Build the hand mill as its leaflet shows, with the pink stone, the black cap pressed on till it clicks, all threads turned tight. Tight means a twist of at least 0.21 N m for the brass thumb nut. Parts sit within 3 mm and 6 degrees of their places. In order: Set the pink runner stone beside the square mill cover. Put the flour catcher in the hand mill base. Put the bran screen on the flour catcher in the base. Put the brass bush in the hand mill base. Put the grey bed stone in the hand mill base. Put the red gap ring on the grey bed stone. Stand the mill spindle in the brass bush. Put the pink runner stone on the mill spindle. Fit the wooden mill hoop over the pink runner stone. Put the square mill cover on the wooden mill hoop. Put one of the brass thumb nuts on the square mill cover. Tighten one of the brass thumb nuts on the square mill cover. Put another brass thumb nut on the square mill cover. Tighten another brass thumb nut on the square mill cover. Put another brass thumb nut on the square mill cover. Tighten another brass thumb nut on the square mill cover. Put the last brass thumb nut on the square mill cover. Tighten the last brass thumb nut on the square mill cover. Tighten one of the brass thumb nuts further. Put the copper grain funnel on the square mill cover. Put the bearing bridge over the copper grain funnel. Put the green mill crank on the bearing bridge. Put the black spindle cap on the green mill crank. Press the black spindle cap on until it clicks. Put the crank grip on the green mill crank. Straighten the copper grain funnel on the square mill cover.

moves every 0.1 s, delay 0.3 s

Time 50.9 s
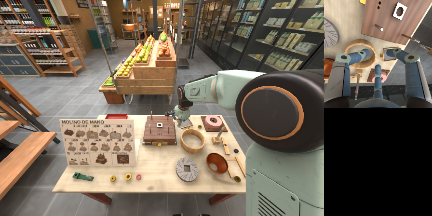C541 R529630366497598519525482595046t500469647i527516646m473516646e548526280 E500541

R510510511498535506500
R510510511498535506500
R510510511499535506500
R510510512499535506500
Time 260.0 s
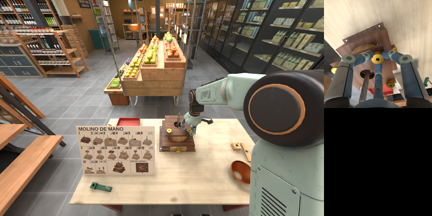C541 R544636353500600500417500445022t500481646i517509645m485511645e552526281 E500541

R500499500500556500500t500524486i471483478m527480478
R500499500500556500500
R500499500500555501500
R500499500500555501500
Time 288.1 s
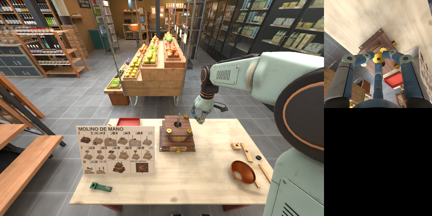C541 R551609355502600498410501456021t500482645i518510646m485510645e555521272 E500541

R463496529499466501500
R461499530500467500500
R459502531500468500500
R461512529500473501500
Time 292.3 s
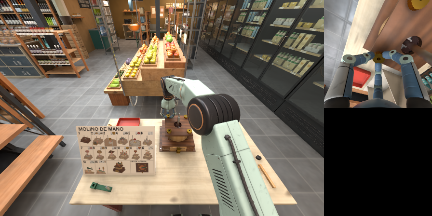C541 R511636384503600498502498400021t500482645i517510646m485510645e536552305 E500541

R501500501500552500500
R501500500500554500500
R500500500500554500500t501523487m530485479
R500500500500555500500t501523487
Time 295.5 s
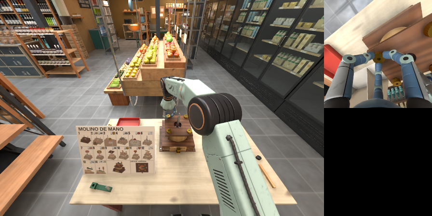C541 R511636384503600500550499414021t500482645i518510646m485510645e536551304 E500541

R499500500500499500500t500499500i501500500m499500500
Rt500497500i502501500m497502500
R500500500500495500500t500495500i503502500m496502500
R500500500500476500500t500493500i504502500m493503500
R500500500499457500500t500494501i505503500m494502501
R501500500498448500500i502501500
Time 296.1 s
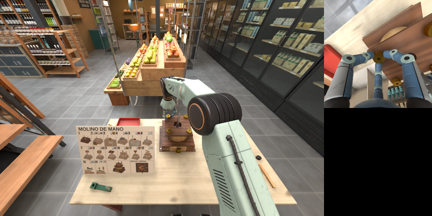C541 R511636384503600500551499414026t500480645i520512646m483511646e536551304 E500541

R501501500499445500500
R501501500499444500500
R500500500499444500500
R500500500499445501500t500499500
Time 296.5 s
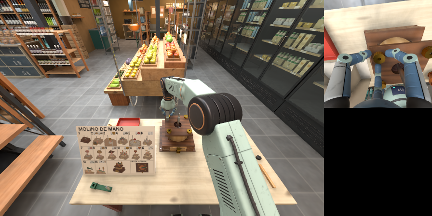C541 R511636384503600500588498452038t500474646i524514646m477513646e536551304 E500541

R500500500499445501500
R501500500499444500500
R500500500499445500500
R500500500499445501500
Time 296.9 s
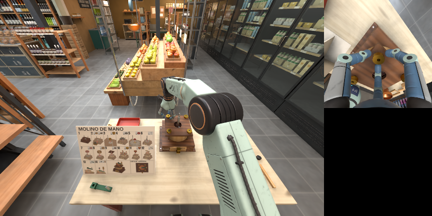C541 R511636384501600500594498534038t500473646i524514646m477513647e536551303 E500541

R500501500500445501500
R501500500500445500500
R501500500500444499500
R500500500500445500500
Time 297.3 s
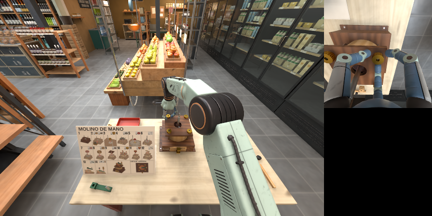C541 R511636384500600500537500593039t500472646i524514646m477513647e537551304 E500541

R499500500500445500500
R500500500500445500500
R500500500500444499500
R500500500500445499500
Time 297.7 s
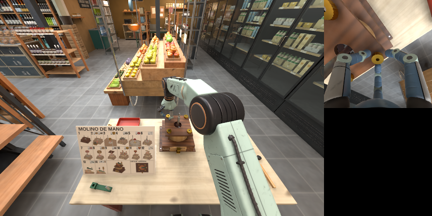C541 R512636384500600500456500590039t500472646i524514646m477513647e537550303 E500541

R500500500500444500500
R500500500500445500500
R500500500500445500500
R500500500500445499500
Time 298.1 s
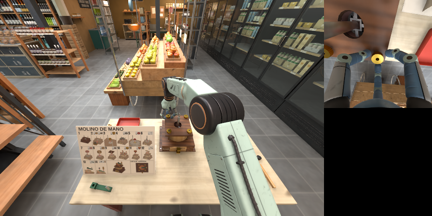C541 R511636384500600500404500527039t500472646i524514646m477513647e537551303 E500541

R500500500500444499500
R500500500500445500500
R500500500500444500500
R500500500500444500500
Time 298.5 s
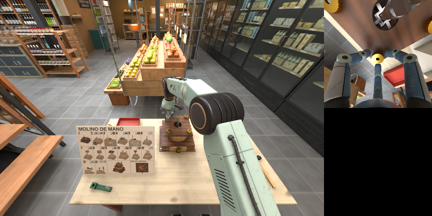C541 R512636384500600500416500446039t500472646i524514646m477513647e537551304 E500541

R500500500500448500500
R500500500500468500500
R500500500500489500500
hold
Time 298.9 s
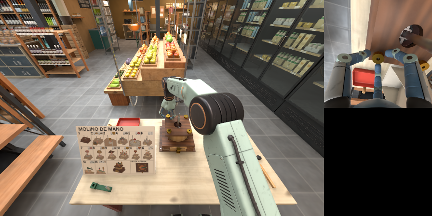C541 R511636384500600500483500401039t500472646i524514646m477513647e537551304 E500541

hold
Rt500504500i496498500m504498500
R500500500500501500500i492495500
Rt500504500i497498500m504498500
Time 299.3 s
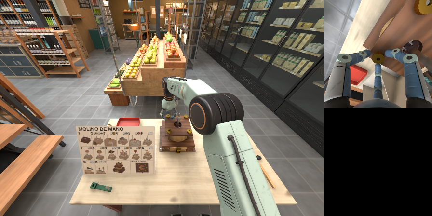C541 R511636384500600500512500401039t500472646i524514646m477513647e537551304 E500541

R500500500500505500500t500504500i496498500m504497500
R500500500500523500500t500504500i501500500m504498500
R500500500500543500500t500504500m503498500
R500500500500553500500t500505498i492495496m508495496
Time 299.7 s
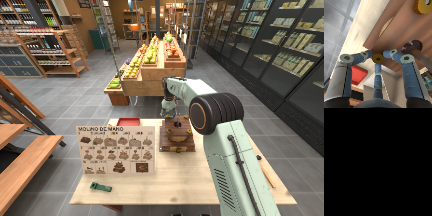C541 R511636384500600500510500401030t500477646i520511647m480512647e537551304 E500541

R500500500500555500500t500517491i476487486m522487486
R500500500500556500500t500527483i466481475m532481474
R500500499500556500500m531483476
R500499499500556500500
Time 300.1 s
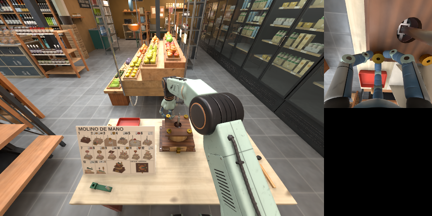C541 R511636384500600500449500414025t500479647i519510646m484509646e537551304 E500541

R500499499500556500500t500526484i468480475m532484475
R499499499500556500500t500527484i467479474m534484474
R499499499500556500500t500527483i467478473m534484473
R499499499500556501500
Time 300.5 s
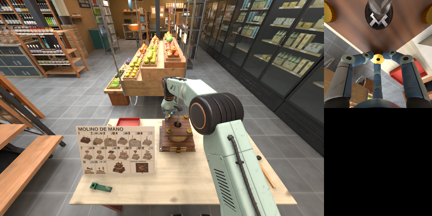C541 R512637384500600500402500481021t500481645i517511645m484507645e537551304 E500541

R499499499500556501500
R498499499500555500500
R498499499500556500500
R498499499500556500500
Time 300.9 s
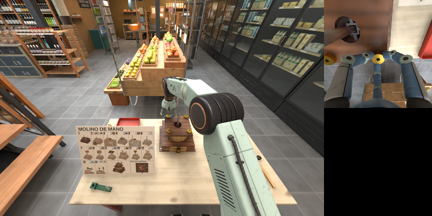C541 R512637384500600500421500561021t500481645i517510645m484507645e537551304 E500541

R498499500500556500500
R498499500500556501500
R498499500501556501500i468478473m535485473
R498499500500555500500
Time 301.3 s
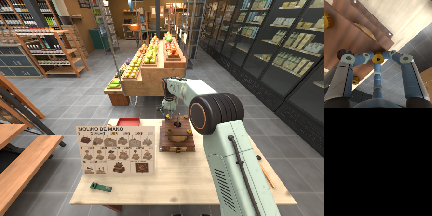C541 R512637384500600500492500600021t500481645i517510645m484507645e537551304 E500541

R498499501500556500500
R498499501500555500500
R498499501501555500500i467477472
R498499501501556500500
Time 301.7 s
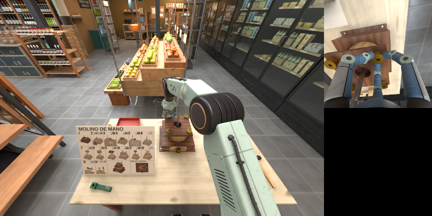C541 R512637384500600499570500572021t500481645i517510645m485508645e537551304 E500541

R499499501500556501500
R499499502500556501500
R499499502500556500500
R499499501501556500500
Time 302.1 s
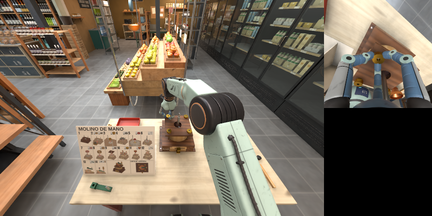C541 R512637383501600500600499496021t500481645i517510645m485508645e537551304 E500541

R500499501501552500500
R500499501500532500500m535484472
hold
Ri466477471
